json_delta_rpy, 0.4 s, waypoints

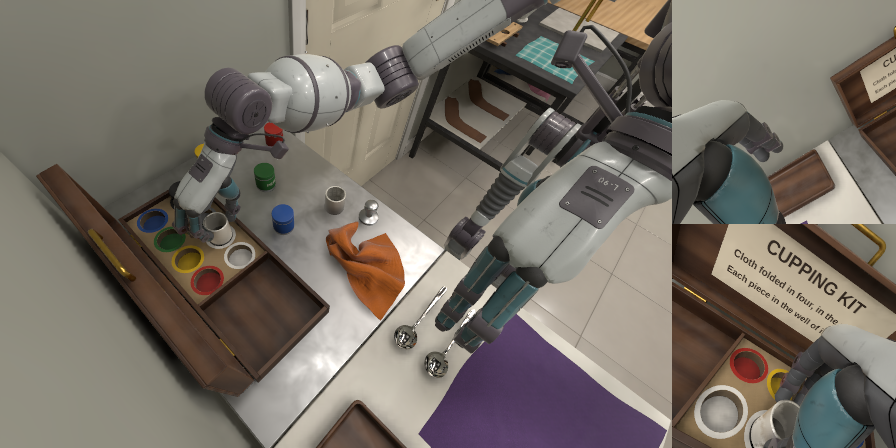R 784 -465 83, 0 0 -100, 100 -1 0, 39, tips 22 26 153, 30 85 154, 6 87 154. L 682 -28 341, 0 0 -100, -100 0 0, 119, tips 22 14 152, 30 -130 154, 6 -130 154. Base. Camera 931 -65 674, -45 -32 -83, -68 73 8

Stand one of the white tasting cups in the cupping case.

{"right": {"position": {"x": 0.3, "y": -0.2, "z": -10.2}, "rotation": {"roll": 0.0, "pitch": -0.1, "yaw": 0.0}, "grip": 0.21, "thumb": {"thumb_x": 0.4, "thumb_y": 14.2, "thumb_z": -3.2}, "index": {"index_x": -0.3, "index_y": -8.7, "index_z": -1.9}, "middle": {"middle_x": 0.3, "middle_y": -5.1, "middle_z": -1.6}}, "left": {"position": {"x": -0.1, "y": 0.0, "z": 0.1}}}
